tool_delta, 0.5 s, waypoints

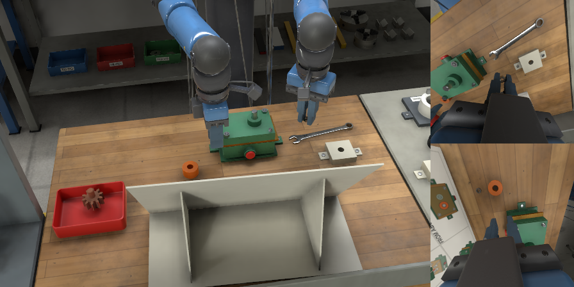R -30 742 779, 0 100 0, -16 0 99, 23. L 182 730 830, 1 100 0, 87 -1 -50, 12. Base. Camera 839, -3 70 72, 100 4 0

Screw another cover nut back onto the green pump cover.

R540465537500500390500 L455435495501500500488 B500500500
